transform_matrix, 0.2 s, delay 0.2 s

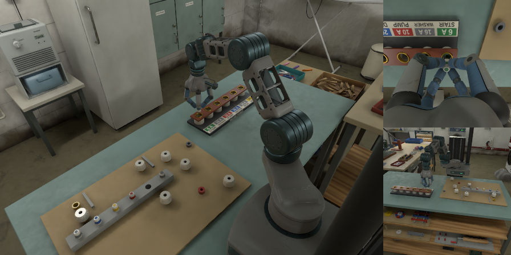R 628 -217 114, 0 0 -100, 72 70 0, 15, tips 0 -18 155, 16 0 156, 0 16 155, -17 0 156. Base. Camera -34 474 771, 56 -54 -64, -72 -69 -4
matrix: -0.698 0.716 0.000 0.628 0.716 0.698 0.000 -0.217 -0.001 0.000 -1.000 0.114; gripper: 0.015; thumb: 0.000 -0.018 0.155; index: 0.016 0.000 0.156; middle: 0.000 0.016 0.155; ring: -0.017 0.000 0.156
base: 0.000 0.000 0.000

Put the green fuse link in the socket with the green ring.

matrix: -0.698 0.717 0.000 0.628 0.717 0.698 0.000 -0.217 0.000 0.000 -1.000 0.085; gripper: 0.000; thumb: 0.000 -0.012 0.153; index: 0.002 0.000 0.148; middle: 0.000 0.005 0.149; ring: -0.003 0.000 0.149
